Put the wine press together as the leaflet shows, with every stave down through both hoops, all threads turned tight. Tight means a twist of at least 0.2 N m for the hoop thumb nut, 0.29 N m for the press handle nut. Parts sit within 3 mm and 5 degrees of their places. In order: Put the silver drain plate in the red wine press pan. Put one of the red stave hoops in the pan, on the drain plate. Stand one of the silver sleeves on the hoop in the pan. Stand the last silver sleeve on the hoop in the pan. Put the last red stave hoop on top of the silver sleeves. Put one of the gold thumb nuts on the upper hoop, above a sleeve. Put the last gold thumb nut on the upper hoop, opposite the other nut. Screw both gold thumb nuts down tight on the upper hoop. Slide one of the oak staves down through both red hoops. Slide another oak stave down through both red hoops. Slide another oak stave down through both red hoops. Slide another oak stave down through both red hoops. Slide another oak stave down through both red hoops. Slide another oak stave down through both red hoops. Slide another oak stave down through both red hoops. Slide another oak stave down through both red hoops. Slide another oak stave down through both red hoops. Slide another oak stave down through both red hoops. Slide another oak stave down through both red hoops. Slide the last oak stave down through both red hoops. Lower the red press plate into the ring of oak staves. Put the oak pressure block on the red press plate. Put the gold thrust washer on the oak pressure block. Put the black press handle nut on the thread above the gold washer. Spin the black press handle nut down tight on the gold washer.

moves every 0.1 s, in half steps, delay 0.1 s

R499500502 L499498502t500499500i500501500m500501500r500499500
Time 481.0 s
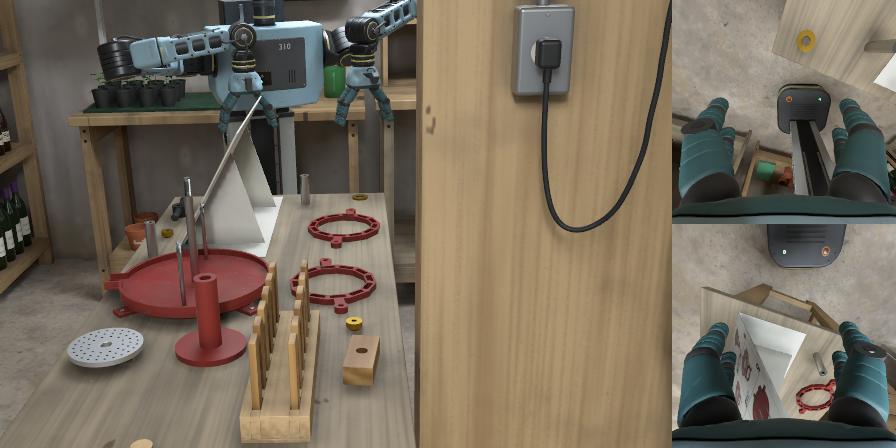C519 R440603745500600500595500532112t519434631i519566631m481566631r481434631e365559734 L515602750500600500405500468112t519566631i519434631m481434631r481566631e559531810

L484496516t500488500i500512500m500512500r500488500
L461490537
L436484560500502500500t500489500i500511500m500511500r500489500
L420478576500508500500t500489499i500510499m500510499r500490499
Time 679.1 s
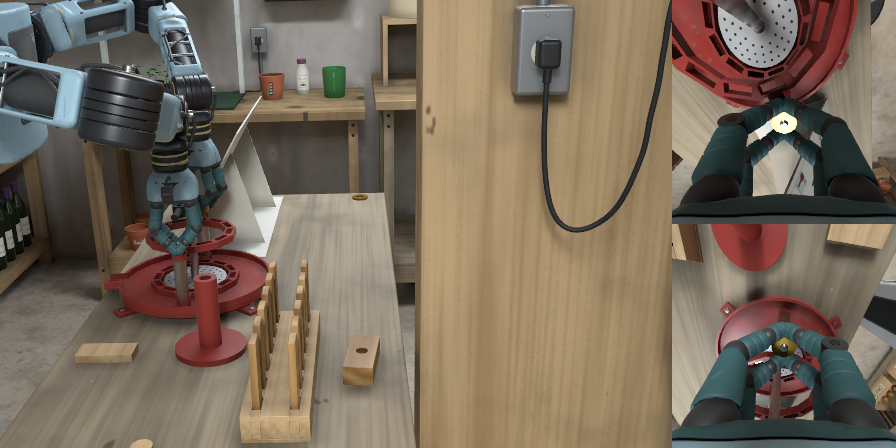C519 R429616560500600500400500505000t520498629i519505630m481503629r481497629e431544485 L430616614500600500416500555000t519505630i519494630m481494629r481505630e400524674

R498496499501572498500t499504497i500488493m500490494r500510494 L498496495500580500500t499493496i500512493m500510494r500488493
Rt499493500i500501498m500503499r500497499 Lt499504499i500500498m500499499r500501498
Rt499485502i500512501m500513501r500486501 Lt499512501i500490501m500490502r500510501
Rt499484503i500515502m500516502r500484502 Lt499512501i500488501m500488502r500512501
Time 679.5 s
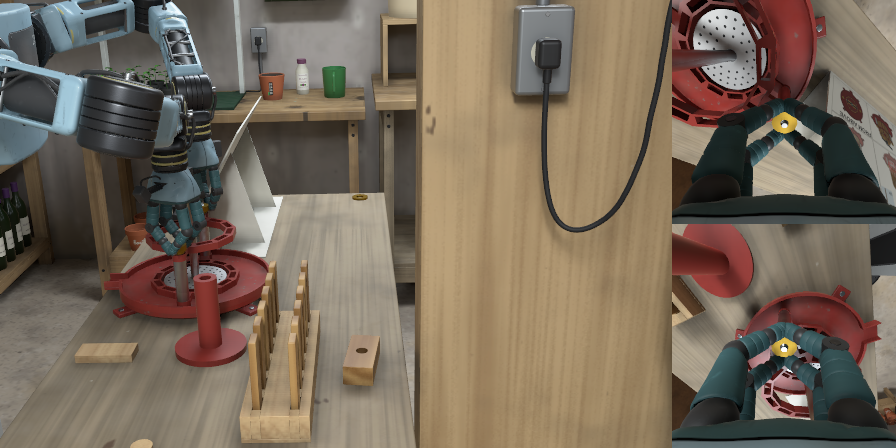C519 R429616560501600500410500543000t519496629i519505629m481504629r481496629e431546484 L430616613500600500448500585000t519507630i519494630m481493629r481508630e400524673

Rt499485502i500515502m500516502r500484502 Lt500510502i500487502m500487502r500512501
Rt500493501i500512501m500512501 Li500493501m500493501r500509501
R498500499t500499500i500503500m500503500r500497500 Lt500501500i500498500m500498500r500504500
R498500499499496502500t500496500i500505500m500505500r500495500 L499500502500496500500t500504500i500495500m500496500r500504500
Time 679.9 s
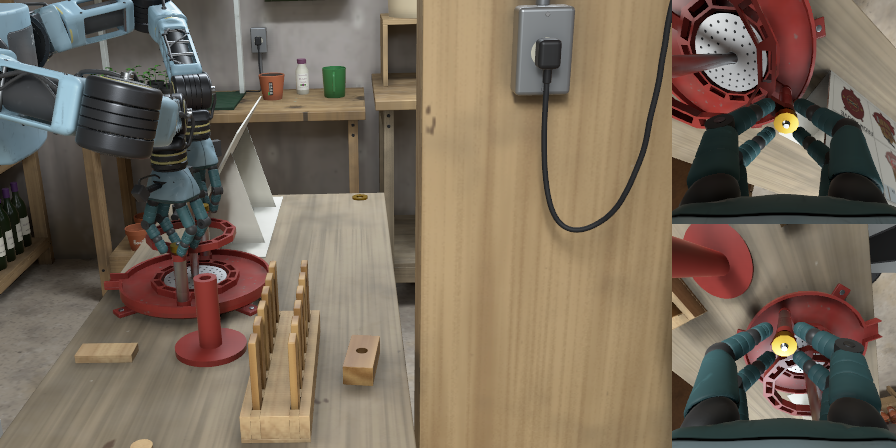C519 R429615560501600500410501543025t519480631i519521631m481521631r481480631e431546484 L430615613500600500448500585021t519519631i519482631m481481631r481520631e400524673

R498500499500468500500t500491500i500508500m500508500r500491500 L497500501500464500500t500506500i500494500m500495500r500504500
R498500499500434500500e503488503 L498500499500426500500t500505500e503498497
R498500499500408500500 L498498499500398500500i500497500
R498498499500398500500t500505500i500495500m500495500r500505500 L498498499500388500500t500494500i500505500m500506500r500494500
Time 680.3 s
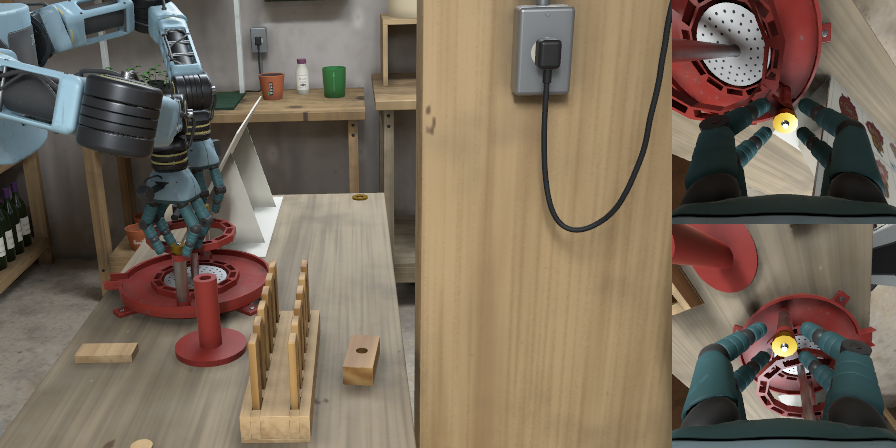C519 R429615559500600500402500519039t519472631i519527631m481527631r481473631e431544485 L430615613500600500426500568031t519524631i519477631m481477631r481524631e400523673

R498498499500396500500t500505500i500495500m500495500r500505500 L497500501500386500500t500495500i500505500m500506500r500494500e500500500
R498498499500396500500t500505500i500495500 L497500501500384500500t500495500i500505500
R498500499501396498500t500506500i500495500m500495500r500505500 L498500499500384500500t500494500i500505500m500506500r500494500
R498500499501400498500i500495500m500495500r500505500e504484508 L498498499500388500500i500505500m500506500r500494500
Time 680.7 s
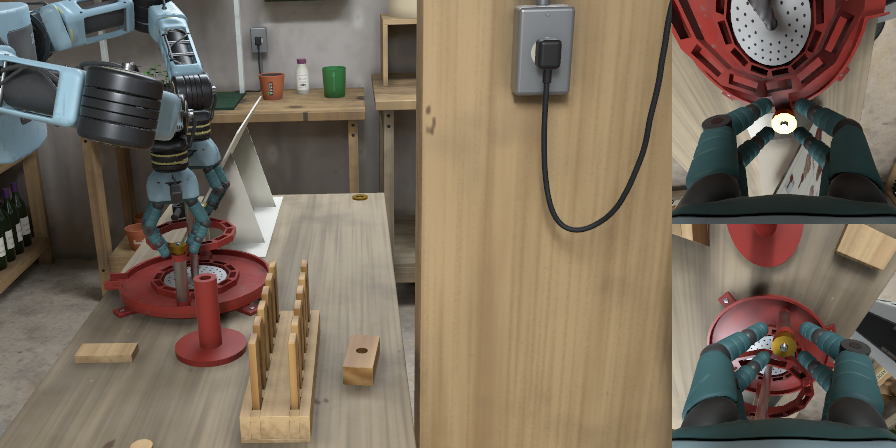C519 R429615559500600500410500457030t519477631i519523631m481523631r481477631e432542485 L430615613500600500400500503021t519518631i519481631m481482631r481519631e400524673

R498500499500430500500t500505500i500495500 L498498499501420498500t500494500i500505500m500506500r500494500
R498498499500464500500t500506500i500495500m500495500r500505500 Lt500494500i500505500m500506500r500494500
Rt500505500i500495500m500495500r500505500 L498500499500488500500t500494500i500505500m500503500r500494500
Rt500506500i500495500 Lt500494500i500505500m500500499r500494500
